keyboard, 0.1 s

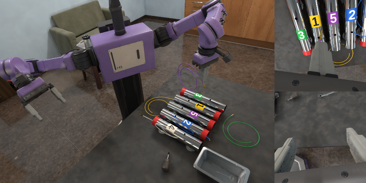R -394 429 444, 57 71 -42, -59 0 -81, 94. L 230 473 603, -1 100 2, -89 0 -46, 0. Base. Camera 737, -9 65 75, 99 13 0

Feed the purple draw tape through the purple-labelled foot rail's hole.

L> a6 s2 e6
